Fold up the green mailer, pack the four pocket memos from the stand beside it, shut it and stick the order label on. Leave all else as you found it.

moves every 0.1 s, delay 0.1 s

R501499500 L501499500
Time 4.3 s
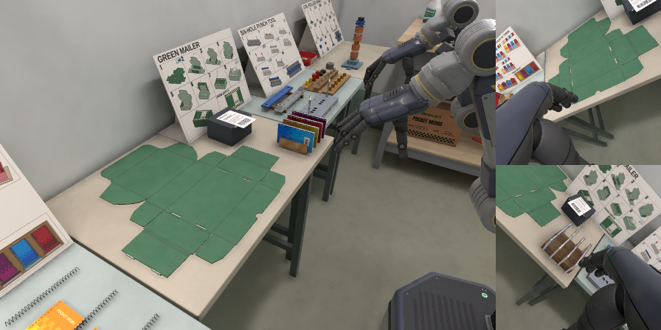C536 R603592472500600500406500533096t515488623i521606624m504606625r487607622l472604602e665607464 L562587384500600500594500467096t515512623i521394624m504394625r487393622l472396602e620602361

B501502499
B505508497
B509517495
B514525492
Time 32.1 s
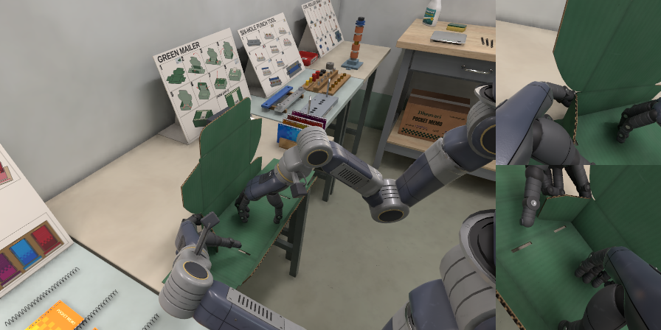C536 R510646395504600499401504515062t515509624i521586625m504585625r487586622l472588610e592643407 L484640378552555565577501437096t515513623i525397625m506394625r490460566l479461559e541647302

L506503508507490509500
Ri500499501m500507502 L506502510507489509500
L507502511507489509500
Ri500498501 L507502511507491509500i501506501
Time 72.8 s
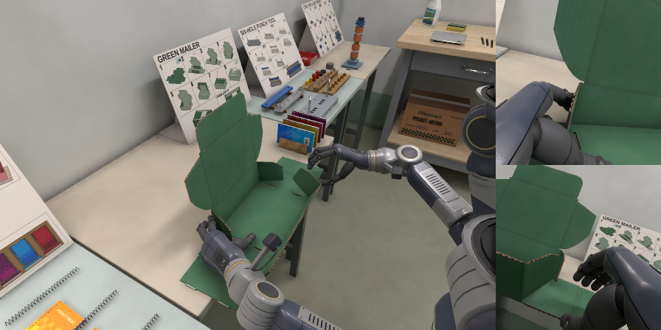C536 R553642433424564494438429533049t515515624i521579625m504579625r487580622l473582609e634647363 L491646383515549586590530467089t529504625i522397625m506403626r490459563l480460557e572652296

R526514495510496516500 Lt486494501r500499498l499500498
R524515494510496515500 Lt486492501i502505502m500501500r500500497l499500498
R518518495508497512500 Lt486491501m500502500r499500497
R510521497506498509500 Lt486493501m500501500l499500498
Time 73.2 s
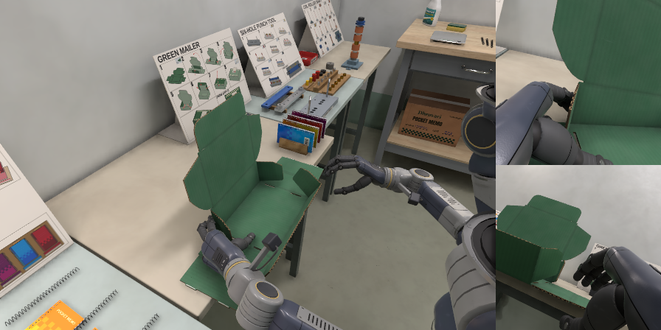C536 R564647430411546499455413519050t515514624i521579625m504579625r487580622l473582609e634644356 L491646383516549586589530466086t529501625i522397625m506404626r490459561l479459556e571652296

R501529499505497508500 Lt486498500i502504501r500500497
R495535501505497509500 Lt487501500i502503501m500498500r500499498l500500498
R487532504506497509500 Lt487502500r500499499l500501499
R480525506506497509500 Lt486503500i502502501m500498500r500500501l500501500
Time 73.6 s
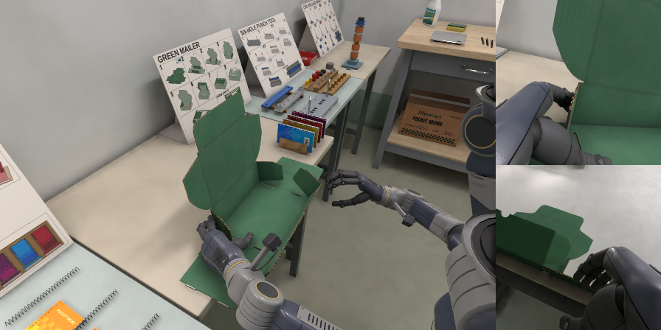C536 R564659430406533499467406510050t515514624i521579625m504579625r487580622l473582609e632646359 L491646383515549586589530467084t529500625i522397625m506404626r490459559l479459554e571652296

R474516507506497508500 Lm500498500r500500502l500501502
R472507508505498507500 Lr500501503l500501502
R480496506503499505500 Lt487501500m501500500
R490486504501500501500 Lt487500500i501504501m500502500r499500500l499501500
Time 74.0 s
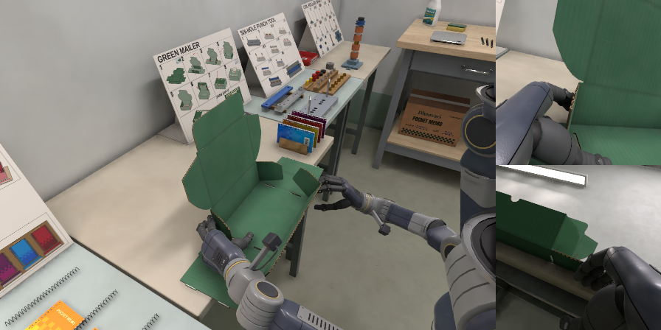C536 R553664433402521498479402500050t515514624i521579625m504579625r487580622l473582609e629650371 L491646383515549586590530467085t528500626i522396625m506402626r491459562l480460556e572652296

R497477503499499495500m500501500 Lt487499500i501505501r499499498l499500499
R499472502498498489500 Ll499500498
R499469500496497485500 Li502504501r500499498
R498469498496496484500m500503500 Lt487501500i502503501m500499500
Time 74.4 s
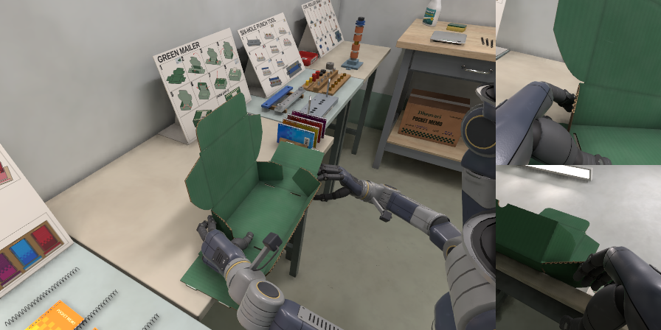C536 R552654434405531496469405502049t515514624i521579625m504578625r487580622l473582609e630650370 L491646383515549586590530468084t528500625i522398625m506404626r490459560l480459555e572652296

R497470494496497484500 Lt487501500i502502501
R498470491496497485500m500501500 Lt487502500m500498500r500500501l499501501
R498471488496497486500m500499500
R496473487497497488500i501503500 Lr499500502l499501502
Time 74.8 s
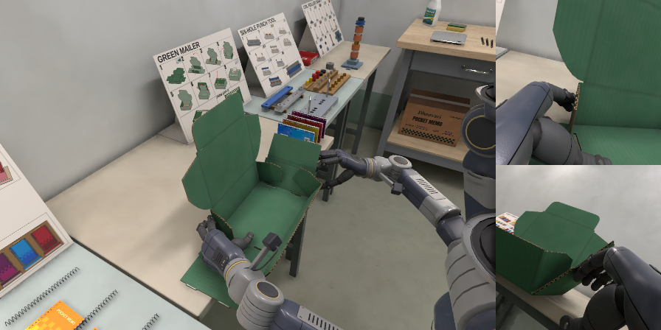C536 R551642431415552488447415505050t515514624i521578625m504580625r487580622l473582609e631649368 L491646383515549586590530467085t528500625i522397625m506402626r491459560l480460555e572652296

R494475486497498490500 Lt487501500
R494477486497498491500 Lt487500500i502504501m500501500r499500500l499500500
R496485491 Lr500500499l499500499
Lr500499498
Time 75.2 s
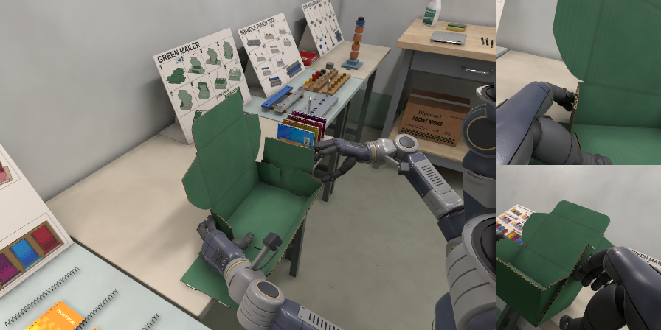C536 R549632425424563483435424507050t515514624i521579625m504579625r487580622l473582609e631650370 L491646383515549586590530467085t528499625i522397625m506402626r490459562l479460556e572652296

R500500500500500500500i500502500 Lt487502500
R500501501 Lt487503500i502502501
Lt490504500m500499500r500500501
Lt490506500i502501501m500497500l500501501
Lt488510498i502500500m500494500r500500502l500501503
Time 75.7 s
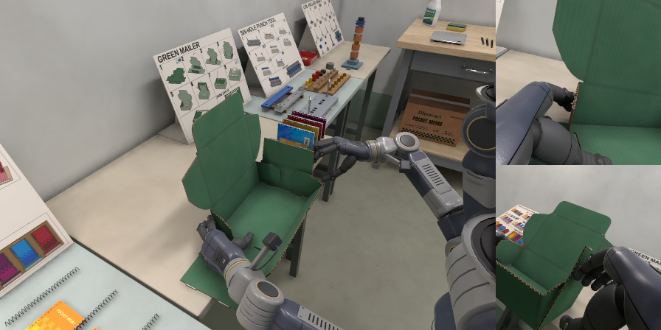C536 R549631425425564483435424507051t515514624i521580625m504579625r487580622l473582609e631650371 L491646383515549586589530467085t529499626i522396625m506403626r490459561l479459555e572652296

Lt490513497i502498499m500492499r500500502l500502503
Lt489515496l500501503
Lt485516496m500497500r499500502
Lt483517495r499500502l499500503
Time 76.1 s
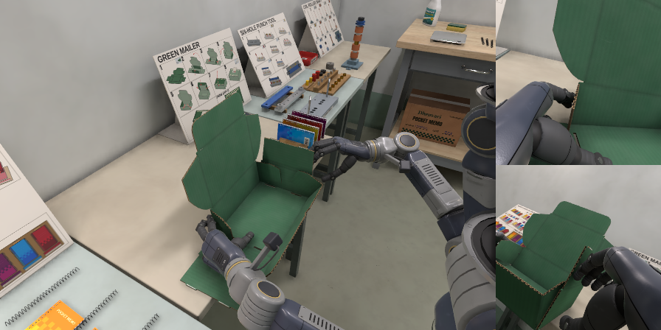C536 R549631425425563483435424507051t515514624i521580625m504579625r487580622l473582609e631650371 L491646383515549586590530468091t529501625i522395624m506395625r491459563l481461557e572652296

Lt483519494l498500503
Lt482521493i503498500r500500502l498500503
Ri500500501 Lt476521492l497499503
Lt473521490i504498499
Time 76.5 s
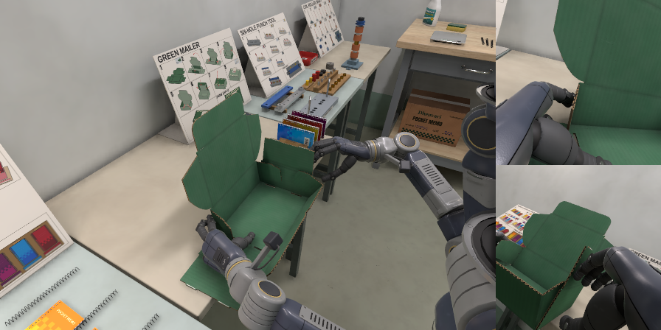C536 R549631425425563483435424507051t515514624i521580625m504579625r487580622l473582609e631650371 L491646384514549586590530468094t528503625i522395624m506394625r490460565l480462559e572652296

Lt472521489l497499502
Lt471521489i502501501
Ri501500499 Lt468520487l499500501
Lt467519487i501503501
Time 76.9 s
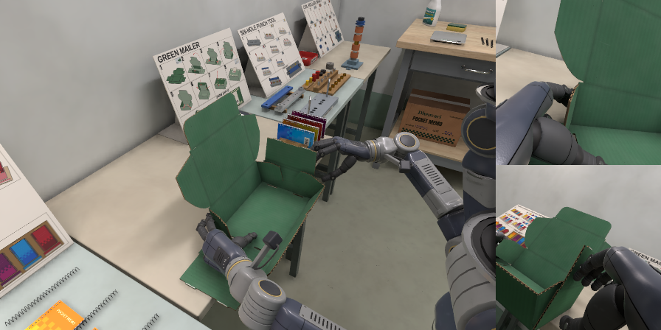C536 R549631425425563483435424507050t515514624i521579626m504579625r487580622l473582609e631650371 L491646384515548587591528469096t527509624i525392623m506394625r490460566l478461560e572652296

Lt465519486
Ri500501500 Lt464519486
Lt464520485i500503501
hold
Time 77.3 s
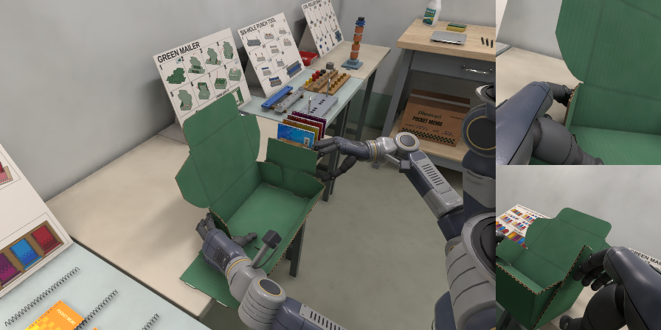C536 R549631425424563483435424507050t515514624i521579625m504579625r487580622l473582609e631650371 L491646384515547587591527469096t526510624i525393624m506394625r490460566l479461560e572652296

Lt465521485
Lt465521485i500503501
Ri500501500 Lt464520484
Lt464520485l499500500
Li500503501
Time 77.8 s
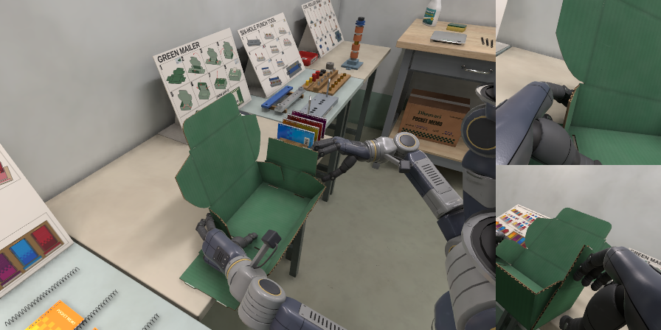C536 R549631425425563483435424507050t515514624i521579625m504579625r487580622l473582609e631650371 L491645384515547587591527469096t525511623i524394624m506394625r490460566l479461560e572652296

Li500505501
Li500506502
Li500507502
Li500507502
Lt465519485i500508502
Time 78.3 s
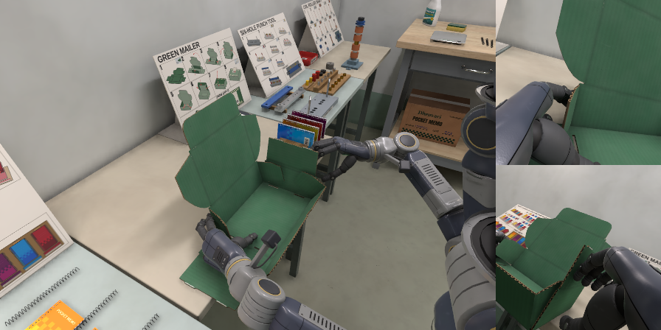C536 R549631425425563483435424507050t515514624i521579625m504579625r487580622l473582609e631650371 L491645384516547587591527469096t525511623i524395624m506394625r490460566l478461560e572652296

Li500509503
Ri500502500
Lt465518486i500509502
Lt466515487
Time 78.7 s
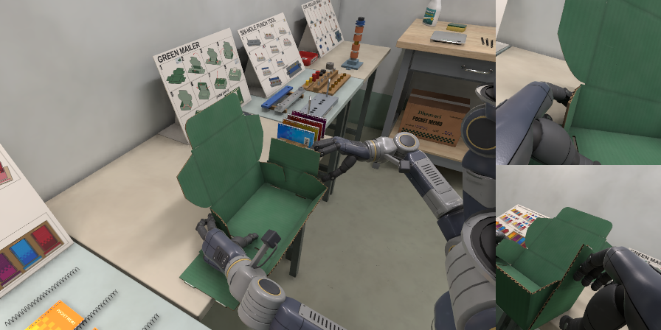C536 R549631425425563483435424507050t515514624i521579625m504579625r487580622l473582609e631650371 L491645384516546587591527469096t524514622i523398626m506394625r490460566l478461560e572652296

Ri500501501 Li500505501
Lt466511489l498500500
L506516502t467511490i500504501
L507516503t467510490i500504501
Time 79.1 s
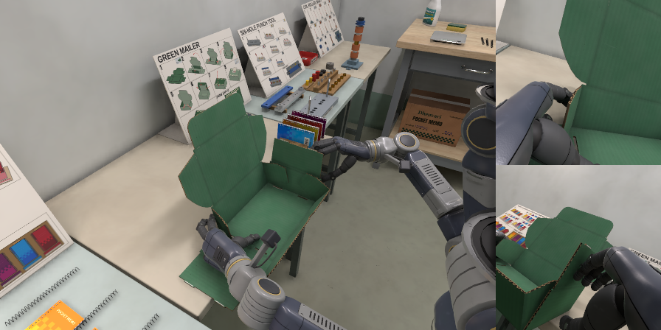C536 R549631425424563483435424507051t515514624i521580626m504579625r487580622l473582609e631650371 L491645384516547587591526469096t525516621i523401626m506394625r490460566l478461560e571652296

L509516505
L510516506t467509491i500503501
L511516507t466508491
L511516508t466507491
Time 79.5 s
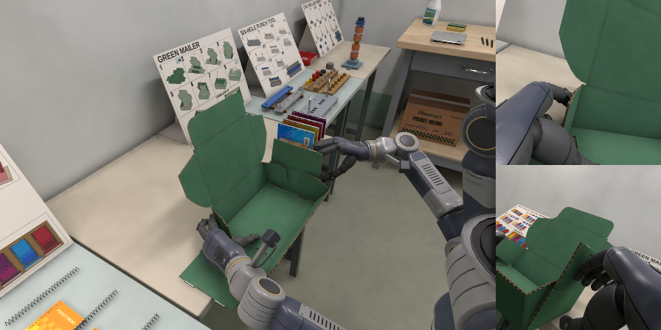C536 R549631425425563483435424507050t515514624i521580626m504579625r487580622l473582609e631650371 L492645384517547587591526468096t524516622i523400626m506394625r490460566l477461560e571652296

Ri500500499 L511516508t466507491i501504500
Lt466506491i501503500l499501500
Lt467506491
Ri501501500 Lt466505491
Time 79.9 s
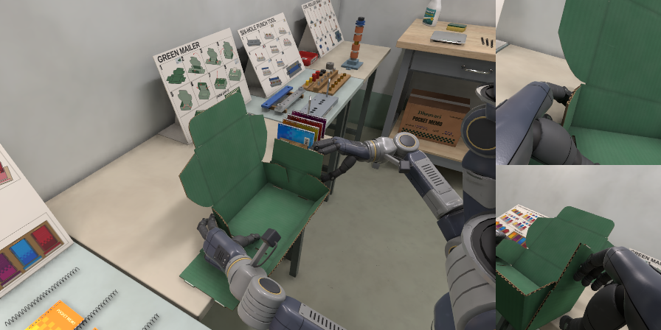C536 R549631425425564483435424507050t515514624i521579625m504579625r487580622l473582609e631650371 L492645385517547587591525468096t523515622i523399625m506394625r490460566l477461560e571652296

R501499500499500499500t500496500i501506500m500504500r500504500l500504500 Lt467505491i501504501
R510489500498503493500t500487500i501516500m500513500r500513500l500508500 Lt469505492
R519478499497506487500t500481500i501527498m500520500r500516500l500514497 Lt470505493i501506502
R517470498496507485500t500480499i501530495m500522500r500522500l500513495 Lt470504493i501507502
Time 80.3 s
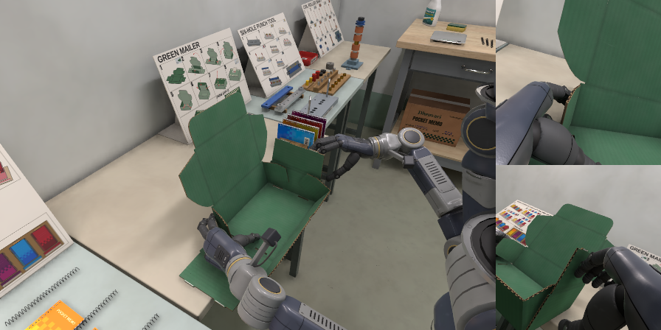C536 R552628424429568484430429510068t515506624i521589625m504588625r487589622l472589609e631650371 L492645385518547586591525468096t523515622i523399625m506394625r490460566l477462560e571652296

R511467498496508484500t500485499i500522494l500510495 Li501508502
R503466497496508484500i500510496l500507496 Lt470504493i500509502
R495467494495508484500i499497502 Lt471502494
R487471490495508485500i499492504l499506497 Li500508502
